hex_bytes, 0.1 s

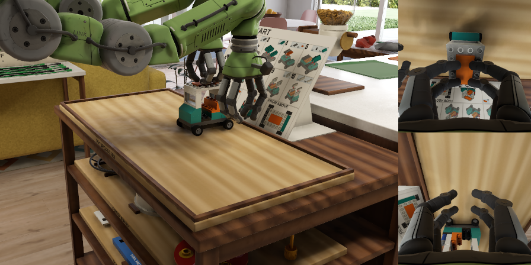R 103 300 975, 0 100 0, -83 0 -56, 26, tips 19 -21 147, 18 21 147, -18 20 146, -18 -21 147. L 20 262 1123, 1 100 0, -54 1 84, 12, tips 18 14 129, 18 -14 129, -18 -14 130, -18 14 129. Base. Camera 404, 0 34 94, 100 -1 0

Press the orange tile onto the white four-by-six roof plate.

800800800800800800CB78008008008008008008008008008008008007E67FD7B38057F5800E20800800800800800800800800800800800800800800800
